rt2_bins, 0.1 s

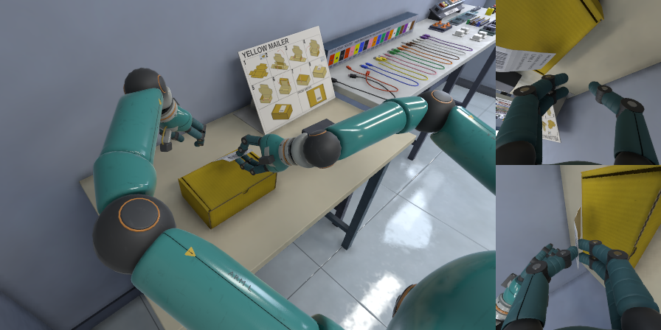R 606 136 963, 77 36 -53, -53 -12 -84, 0, tips 0 -7 144, 12 5 146, -12 5 146. L 715 239 980, 35 -35 -87, 61 79 -8, 30, tips 0 24 145, 12 -23 147, -12 -23 146. Base. Camera 114 376 1444, 65 -34 -68, -46 -89 0

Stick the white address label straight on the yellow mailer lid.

0 129 128 126 128 128 130 255 128 128 128 128 128 128 128 128 128 127 126 127 128 127 125 194 128 128 128 128 128 128 128 128 128 128 128 128
